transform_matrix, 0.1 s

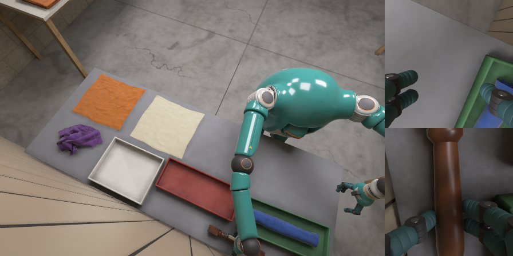R 691 -298 25, 3 -1 -100, -94 35 -3, 24, tips 0 -20 145, 12 20 146, -12 21 146. L 478 159 178, 11 0 -99, 99 -1 11, 67, tips 0 43 145, 12 -41 147, -12 -42 146. Base. Camera 612 -537 1116, -42 -1 -91, -8 100 2
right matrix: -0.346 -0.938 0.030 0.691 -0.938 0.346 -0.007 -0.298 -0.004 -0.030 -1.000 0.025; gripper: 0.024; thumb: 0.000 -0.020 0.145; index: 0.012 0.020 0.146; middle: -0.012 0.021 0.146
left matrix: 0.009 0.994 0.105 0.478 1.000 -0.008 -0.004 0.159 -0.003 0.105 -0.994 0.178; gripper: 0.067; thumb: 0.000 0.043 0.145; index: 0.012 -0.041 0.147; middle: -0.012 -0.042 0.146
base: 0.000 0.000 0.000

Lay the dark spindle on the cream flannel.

right matrix: -0.346 -0.938 0.030 0.691 -0.938 0.346 -0.007 -0.298 -0.004 -0.030 -1.000 0.026; gripper: 0.009; thumb: 0.000 -0.006 0.140; index: 0.012 0.008 0.142; middle: -0.012 0.009 0.142
left matrix: 0.008 0.994 0.105 0.478 1.000 -0.008 -0.004 0.159 -0.003 0.105 -0.994 0.178; index: 0.012 -0.042 0.147
